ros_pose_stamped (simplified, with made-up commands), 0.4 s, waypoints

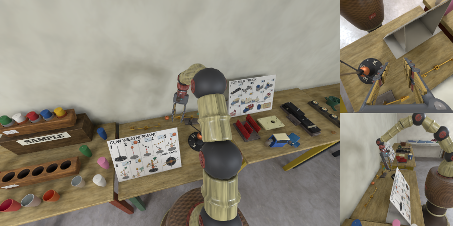R 618 -93 1005, -34 25 -91, 59 81 1, 44. Base. Camera 55 163 1740, 63 -23 -74, -33 -94 0
pose: {position: {x: 0.6175, y: -0.0934, z: 1.0045}, orientation: {x: -0.303, y: -0.928, z: -0.070, w: 0.204}}
gripper: {position: 0.0438}
base: {forward: 0.0000, left: 0.0000, turn_left: 0.000}

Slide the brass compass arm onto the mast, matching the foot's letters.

pose: {position: {x: 0.6548, y: -0.0306, z: 0.9753}, orientation: {x: -0.067, y: -0.974, z: -0.017, w: 0.214}}
base: {forward: 0.0001, left: 0.0001, turn_left: 0.000}
